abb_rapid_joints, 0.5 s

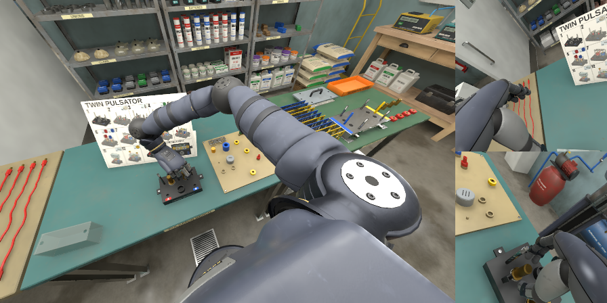R joints 89 13 -114 70 -60 98 36, 478 -109 72, -1 -3 -100, -96 -28 2, 37, tips 15 21 124, 24 72 125, 6 73 125, -10 41 64, -22 40 58. L joints 78 50 -47 104 62 -98 41, 574 265 348, 0 0 -100, -100 0 0, 96, tips 15 12 123, 21 -106 124, 4 -106 125, -13 -107 122, -28 -104 102. Torso joints 708. Base. Head -39 51. Camera 110 -48 606, 49 -39 -78, -63 -78 0
T_ROB_R: MoveAbsJ [88.6,13.4,-113.7,69.6,-60.4,98.1,36.4], vmax, fine, tool0;
T_ROB_R: g_MoveTo 36.9;
T_ROB_R: Set_thumb [14.8,20.7,124.4];
T_ROB_R: Set_index [24.1,72.4,125.2];
T_ROB_R: Set_middle [6.5,72.9,125.3];
T_ROB_R: Set_ring [-9.6,41.0,64.2];
T_ROB_R: Set_little [-21.7,39.5,58.0];
T_ROB_L: MoveAbsJ [78.2,49.5,-47.2,103.7,61.8,-98.1,40.5], vmax, fine, tool0;
T_ROB_L: g_MoveTo 96.0;
T_ROB_L: Set_thumb [15.1,12.0,123.1];
T_ROB_L: Set_index [21.1,-105.7,124.2];
T_ROB_L: Set_middle [4.0,-106.2,125.3];
T_ROB_L: Set_ring [-12.5,-106.9,121.5];
T_ROB_L: Set_little [-28.1,-104.4,102.2];
Set_torso [708.0];
Set_base [0.0,0.0,0.0];
Set_head [-38.9,51.0];

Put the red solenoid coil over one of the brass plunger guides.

T_ROB_R: MoveAbsJ [93.3,24.4,-116.1,80.0,-62.1,98.6,33.0], vmax, fine, tool0;
T_ROB_R: Set_thumb [15.0,20.7,124.4];
T_ROB_R: Set_index [24.0,72.8,125.2];
T_ROB_R: Set_middle [6.5,73.0,125.3];
T_ROB_R: Set_ring [-9.5,40.0,65.8];
T_ROB_R: Set_little [-21.5,39.5,59.4];
T_ROB_L: MoveAbsJ [78.2,49.4,-47.1,103.6,61.7,-98.2,40.5], vmax, fine, tool0;
Set_base [-0.1,0.0,0.0];
Set_head [-38.7,50.9];
